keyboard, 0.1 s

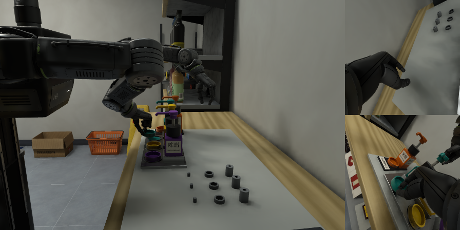R -112 298 931, 12 98 15, 77 -19 62, 0, tips 14 33 104, 15 43 106, 5 38 53, -9 36 47, -18 35 43. L 136 183 974, 0 100 0, -81 0 59, 11, tips 13 -22 104, 13 -56 106, 6 -36 62, -8 -34 56, -18 -33 50. Base. Camera 1217, 0 24 97, 100 0 0

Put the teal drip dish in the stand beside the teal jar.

R> d6 f3 w1 l1 L> x1
